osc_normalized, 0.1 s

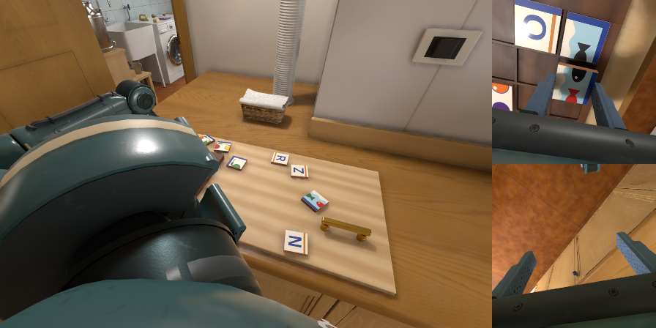R 291 -287 1223, 0 0 -100, 0 100 0, 110. L 92 572 964, 1 0 -100, -78 -62 0, 49. Base. Head 60 41. Camera 71 73 1369, 38 65 -66, 86 -50 0

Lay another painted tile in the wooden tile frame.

[0.000, 0.000, 0.000, 0.000, 0.000, 0.000, -1.00, 0.000, 0.000, 0.000, 0.000, 0.000, 0.000, 0.24, 0.000, 0.000, 0.000, 0.000, 0.000]
